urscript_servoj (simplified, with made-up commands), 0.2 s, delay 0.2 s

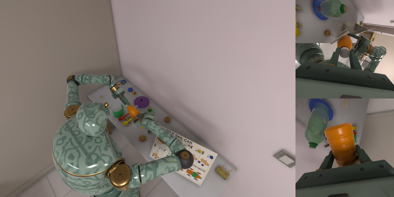R joints 101 33 -96 124 90 -50 16, 402 41 241, 15 68 -72, -98 1 -19, 64. L joints 93 71 -71 130 136 -67 -100, 387 144 331, 12 -74 -66, 3 -66 75, 30. Torso joints 323. Base. Camera 15 -481 1230, 44 48 -76, 74 -68 0
right: servoj([1.7645, 0.5755, -1.6713, 2.1603, 1.5755, -0.8727, 0.2874])
right: rq_move(106)
left: servoj([1.6264, 1.2331, -1.2353, 2.2697, 2.3694, -1.1692, -1.7514])
left: rq_move(185)
set_torso([0.323])
set_base([0.000, 0.000, 0.0000])

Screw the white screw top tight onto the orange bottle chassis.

right: servoj([1.7694, 0.5744, -1.6727, 2.1587, 1.5858, -0.8786, 0.2861])
right: rq_move(112)
left: servoj([1.5228, 1.2186, -1.1121, 2.2706, 2.3616, -1.2197, -2.5861])
left: rq_move(194)
set_base([0.000, 0.000, -0.0003])
